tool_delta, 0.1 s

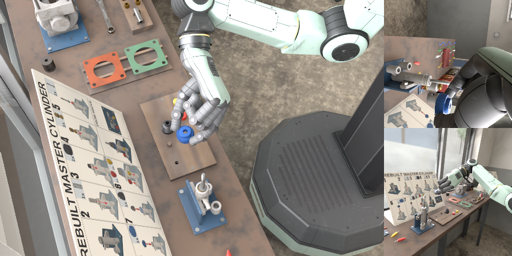R -16 787 433, -50 63 -60, 76 -2 -65, 16, tips 19 32 148, 20 81 150, 8 53 77, -13 51 67. Camera 985, 0 87 49, 100 1 0

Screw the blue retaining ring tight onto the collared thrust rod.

R471541504494499496485t501514497i502485496m500500500r500500500
